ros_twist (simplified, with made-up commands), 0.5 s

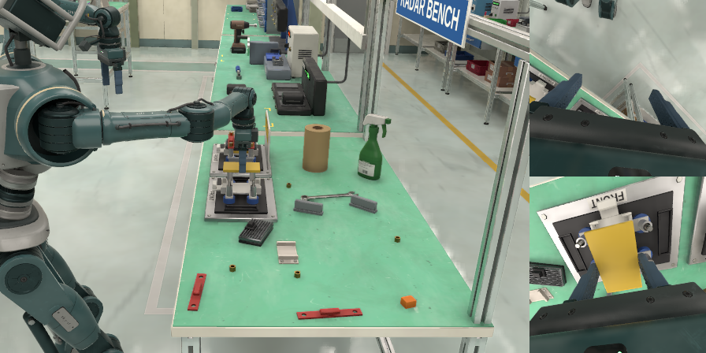R 599 -96 971, 1 1 -100, 50 87 1, 63. L 328 256 1162, 0 0 -100, 0 100 0, 110. Base. Camera -235 -1491 1619, 51 77 -39, 84 -54 3

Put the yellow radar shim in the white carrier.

right_twist: {linear: {x: 0.000, y: 0.002, z: -0.079}, angular: {x: -0.01, y: 0.01, z: 0.00}}
right_gripper: {position: 0.054}
left_twist: {linear: {x: 0.000, y: 0.000, z: 0.000}, angular: {x: 0.00, y: 0.00, z: 0.00}}
left_gripper: {position: 0.110}
cmd_vel: {linear: {x: 0.000, y: 0.000}, angular: {z: 0.000}}
